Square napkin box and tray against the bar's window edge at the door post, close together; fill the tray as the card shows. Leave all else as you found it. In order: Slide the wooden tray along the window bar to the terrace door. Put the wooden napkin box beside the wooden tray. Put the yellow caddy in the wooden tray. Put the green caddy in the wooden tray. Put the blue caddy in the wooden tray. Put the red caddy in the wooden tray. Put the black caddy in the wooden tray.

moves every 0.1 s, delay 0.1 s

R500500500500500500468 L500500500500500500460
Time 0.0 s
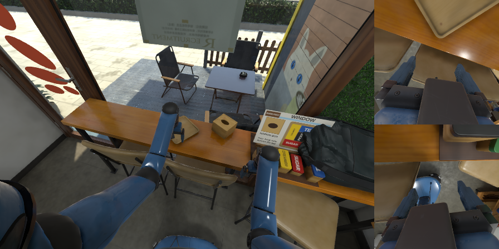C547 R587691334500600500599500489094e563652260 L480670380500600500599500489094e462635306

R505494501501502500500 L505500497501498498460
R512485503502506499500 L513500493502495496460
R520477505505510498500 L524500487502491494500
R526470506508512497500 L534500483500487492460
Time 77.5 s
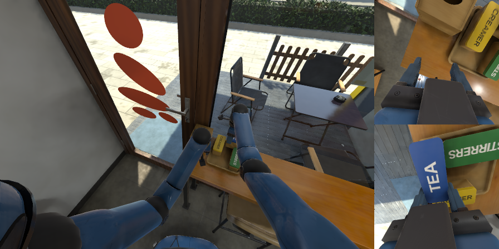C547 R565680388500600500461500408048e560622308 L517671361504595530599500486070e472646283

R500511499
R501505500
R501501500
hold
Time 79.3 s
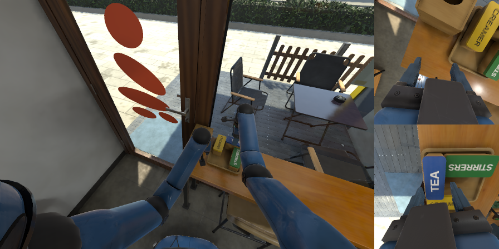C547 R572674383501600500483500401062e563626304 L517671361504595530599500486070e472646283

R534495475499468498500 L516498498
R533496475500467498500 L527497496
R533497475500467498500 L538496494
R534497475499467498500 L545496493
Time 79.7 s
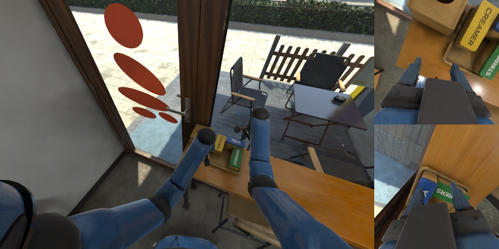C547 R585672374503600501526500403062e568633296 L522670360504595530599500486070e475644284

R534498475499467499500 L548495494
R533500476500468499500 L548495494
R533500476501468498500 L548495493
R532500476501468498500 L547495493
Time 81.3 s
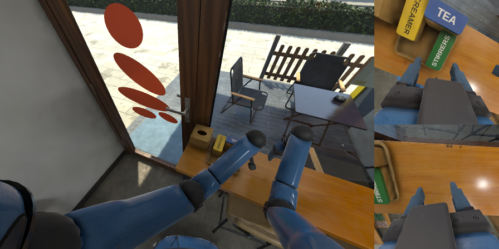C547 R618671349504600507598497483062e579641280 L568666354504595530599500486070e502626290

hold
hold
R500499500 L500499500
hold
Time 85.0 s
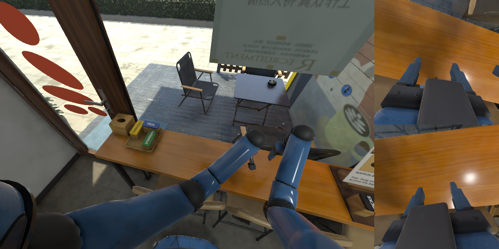C547 R618671349504600507598497483062e579641280 L568666354504595530599500486070e502626290

B490447490
B489448490
B489449490
B490449490
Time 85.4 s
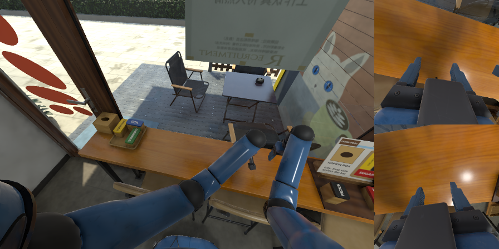C547 R618671349504600507598497483062e579641280 L567666354504595530599500486070e502626290

B491450491
B491451491
B490451491
B490452491
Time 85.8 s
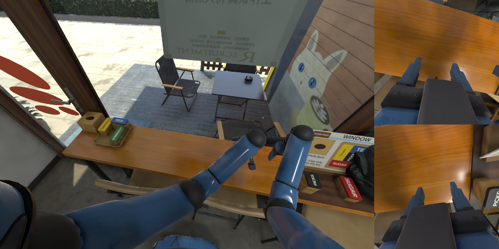C547 R618671349504600507598497483062e579641281 L568666354504595530599500486070e502626290

B491454491
B491455491
B491456492
B492458492
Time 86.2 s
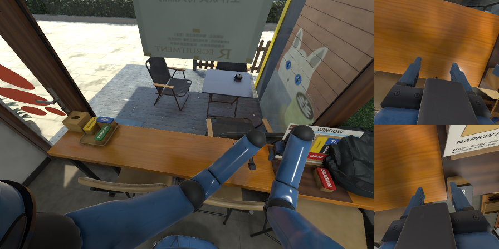C547 R618671349504600507598498483062e579641280 L567666354504595530599500486070e502626290

B492460492
B492461492
B493463493
B494465494
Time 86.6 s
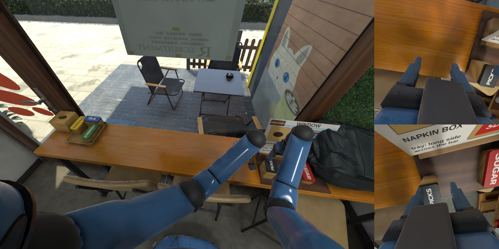C547 R618671349504600507598497483062e579641280 L568666354504595530599500486070e502626290

B494467494
B494469494
B494472494
B494474495
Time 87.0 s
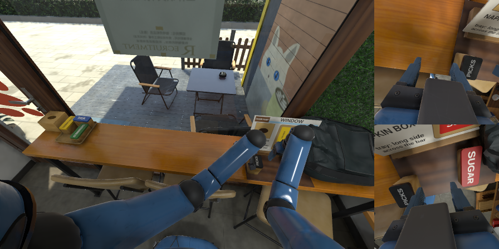C547 R618671349504600507598498483062e579641280 L567666354504595530599500486070e502626290

B495476495
B496478496
B497480496
B497483497
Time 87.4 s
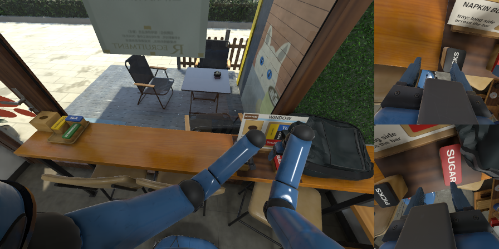C547 R618671349504600507598498483062e579641281 L567666354504595530599500486070e502626291

B497486497
B497488498
B498490498
B499493499
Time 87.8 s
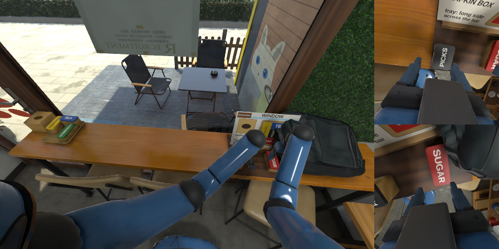C547 R618671349504600507598498483062e579641280 L567666354504595530599500486070e502626290

B499496499
hold
hold
hold
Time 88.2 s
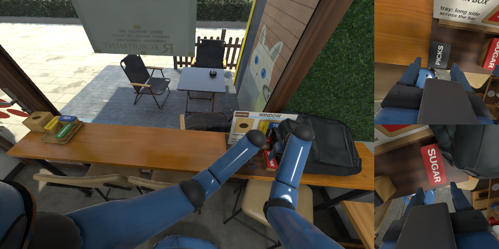C547 R618671349504600507598498483062e579641280 L567666354504595530599500486070e502626290

hold
hold
hold
R503509505498499501506 L503502505
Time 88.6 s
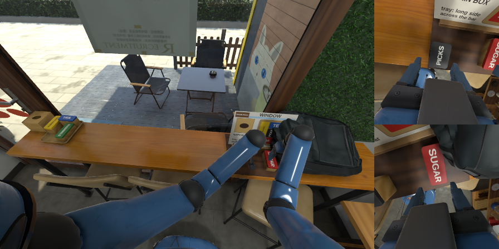C547 R618671349504600507598497483062e580641280 L568666354504595530599500486070e502626290

R504519510496499502500 L506505509500499500500
R504521511495499503500 L506507510
R504520510496499502500 L505508509
R503518506 L503514505
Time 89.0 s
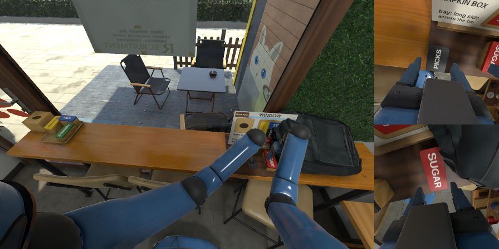C547 R620677353501600501599499484068e581638284 L569668357504595530599500487070e504623292

R501517501 L501520501
R499518498 L499522498
R499519498 L499519498
R500517500 L500511499
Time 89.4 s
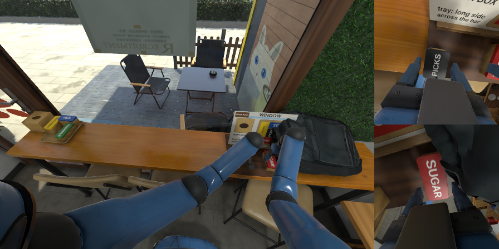C547 R620686354500600500599500485068e581638285 L570676359503595530599500487070e504622293

R500514501
R500508501 L500501500
R500503500
hold
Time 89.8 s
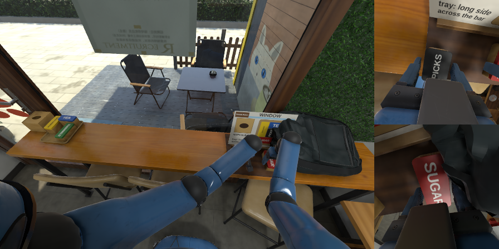C547 R620692354500600500599500485068e581638284 L570679358504595530599500487070e504622293

hold
hold
R500499500500500500460 L500499500499500500460
R500500500500500500460 L500499501499500500460
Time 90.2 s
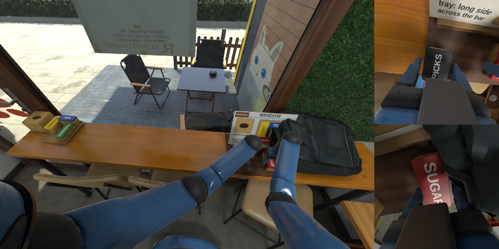C547 R620692354500600500599500485068e581638284 L570679358504595530599500487070e504622293

R500500500500500500460 L500500501500500500460
R500500499500500500460
R500499499500500500490 L500500499500500500460
R500499500500500500490 L500500499500500500490
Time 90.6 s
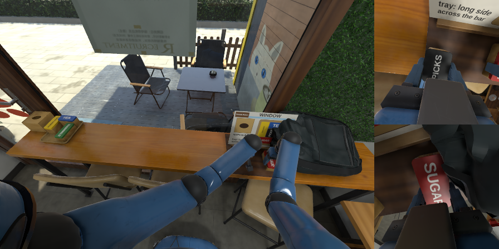C547 R620692354500600500599500485054e581638284 L570679359504596529599500487056e504622293

R499497500500499500490 L499498499500500500490
R495488500500498500500 L496489501500500500490
R489478501501495500500 L492480504500501500500
R475474503501487499500 L480475510500503500500
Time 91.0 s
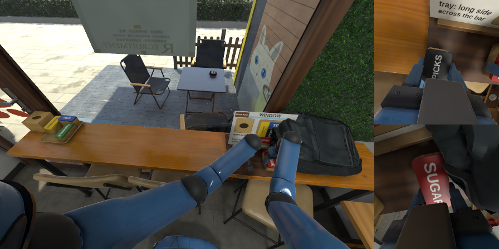C547 R619690354500600500599500486054e581638284 L569678359504596529599500487056e503622293

R461476504501480498500 L468475516500504500500
R453477504502476498500 L461478519500504500500
R450478505502474498500 L459480521500504500500
R449481506503474498500 L458481521501505500500
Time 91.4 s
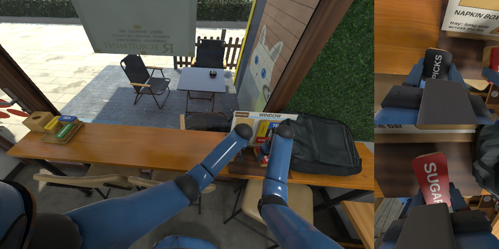C547 R607681355502600502600498508054e573641283 L560668364505596529598500482056e496627295

R449483506504474498500 L459483521501505500500
R448485505505473498500 L459485521500505501500
R446488505505473498500 L458486521500505501500
R446491505504474498500 L457488521500505500500
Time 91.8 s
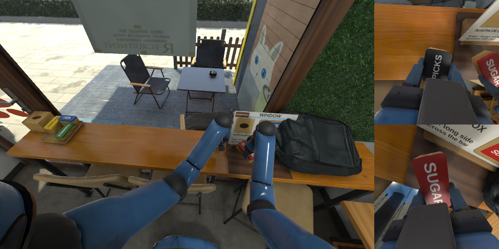C547 R585672358504600509588492546054e565644280 L542661373508595529597500475056e487631299

R445494505502474499500 L457490522500505500500
R446496506501474499500 L457492522500505500500
R449497506500476499500 L457493522500504500500
R459499505499481500500 L458495521500504500500
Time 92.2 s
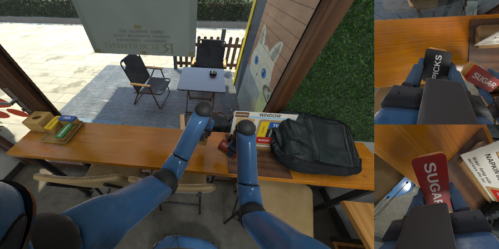C547 R558669360501599515559487580054e556645279 L521655384510595528594500466056e479632304

R472499503499487500500 L461496520500504500500
R486499501500493501500 L469497515501503501500
L479498510501502501500
R501499499500500500500 L490499505
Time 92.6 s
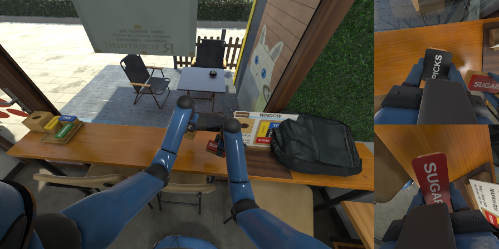C547 R546669362499599514541488590054e552644281 L505654391512596527592499461056e471631308

L498499501500501500500
hold
hold
hold
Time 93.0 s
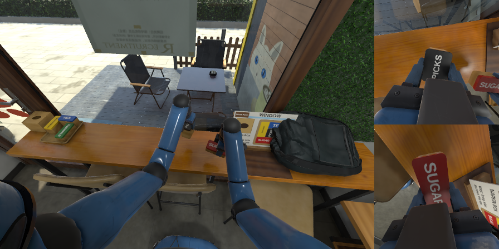C547 R545669362499599514540488591054e552644281 L501654393512595527591500459056e469631309

B501503501
B501507502
B502512502
L497499500 B503517503
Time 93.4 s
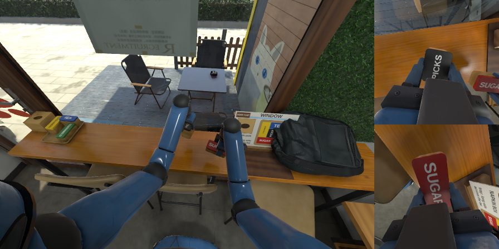C547 R545669362499599514540488591054e551644281 L501654394512596527591500459056e469631309

B505523505
B506528506
B506532506
B507536507
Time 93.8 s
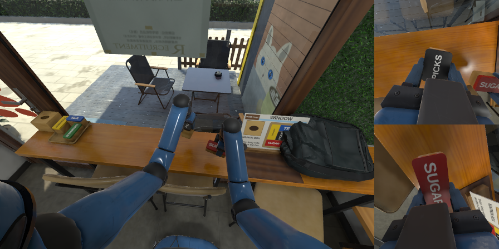C547 R545669362499599514540488591054e553644281 L501654394512595527591500460056e471631308

B508541509
B508545510
B509549510
B510553511
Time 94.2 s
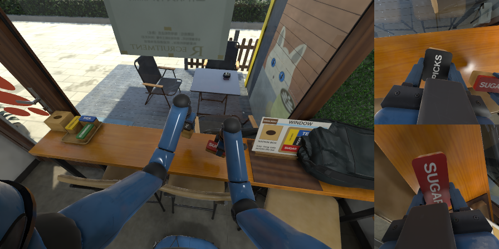C547 R545669362499599514540488591054e554644280 L501654393512596527591500460056e471631308

B510556512
B511559512
B512562513
B512564514
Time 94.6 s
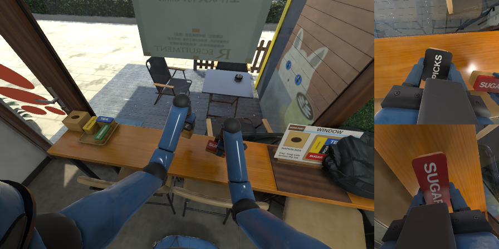C547 R545669362499599514540488591054e555644280 L501654394512595527591500460056e473631308

B512566514
B513569514
B513571515
B513571515
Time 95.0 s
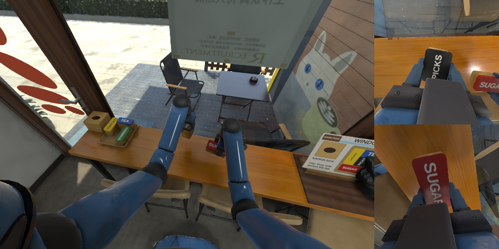C547 R545669362499599514540488591054e555644280 L501654393512595527591500460056e473631308

B513572515
B513573515
B513573515
B513572515
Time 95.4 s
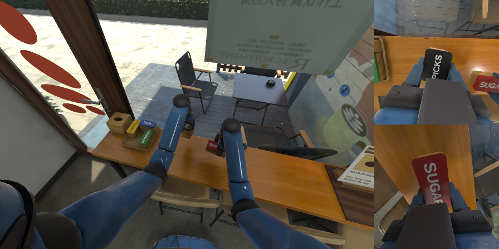C547 R545669362499599514540488591054e556644280 L501654393512595527591500460056e474631307

B513571515
B513570515
B513570515
B513568514
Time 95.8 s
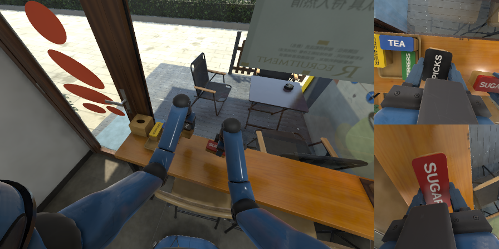C547 R545669362499599514540488591054e556644280 L501654393512595527591500460056e474631308

B512565513
B511563513
B511561513
B511557512
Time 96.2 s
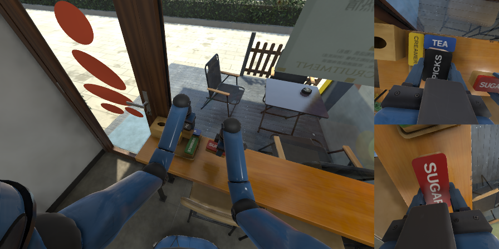C547 R545669362499599514540488591054e556644280 L501654393512595527591500460056e473631307

B510553511
B509550511
B509547510
B508543509
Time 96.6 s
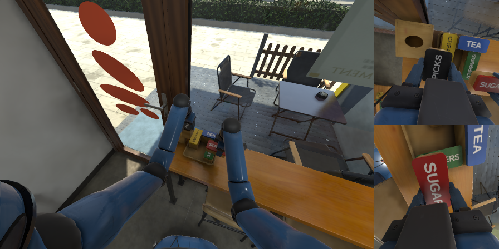C547 R545669362499599514540488591054e555644280 L501654393512595527591500460056e473631308

B507538508
B506533507
B506529506
B505524505
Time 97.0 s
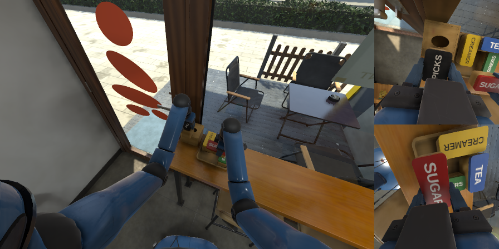C547 R545669362499599514540488591054e554644280 L501654393512595527591500460056e472631308

B504519504
B503514503
B502509502
B501504501
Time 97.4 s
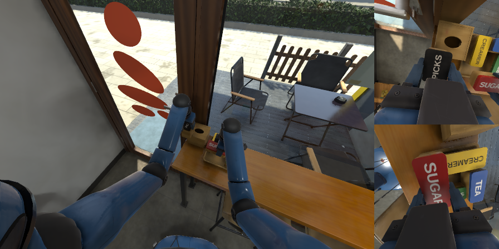C547 R545669362499599514540488591054e553644281 L501654393512595527591500460056e470631308

hold
hold
R504507498498500500500
R506514498495501500500
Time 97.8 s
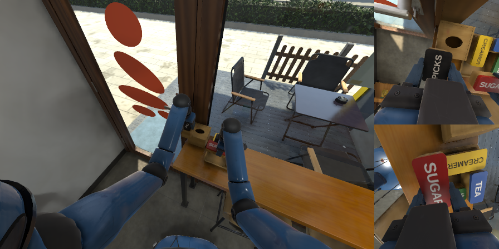C547 R545669362499599513540488591054e551644281 L501654394512595527591500460056e469631309

R505516498494501500500
R504514499494500499500
R502514499494500499500
R501516500494500500500
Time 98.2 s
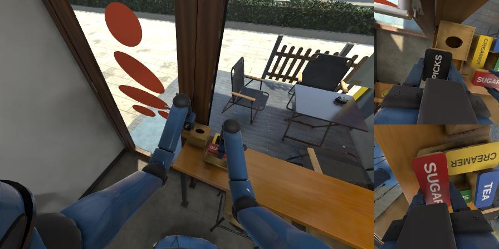C547 R548676361500600504541496591054e553643282 L501654393512595527591500460056e469631309

R501519500
R501521500
R500522499
R500520499
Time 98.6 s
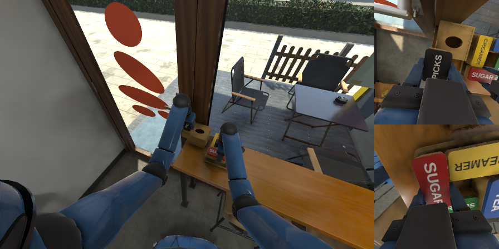C547 R548685361500600500541500591054e553643284 L501654393512595527591500460056e469631309

R500516499
R501512500
R500506500
R500501499
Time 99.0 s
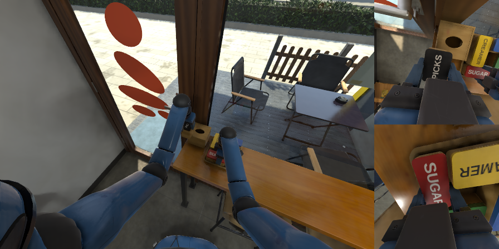C547 R548692361500600500541500591054e553643282 L501654393512595527591500460056e469631309

R500500499500500500500
hold
R500500499500500500514
hold
hold
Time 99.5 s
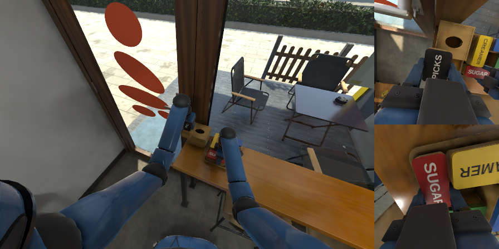C547 R548692361500600500541500591054e553644282 L501654393512595527591500460056e469631309

hold
R500498500 L502499499
R500489499500501500500 L512499496
R502479498501504501500 L524499492
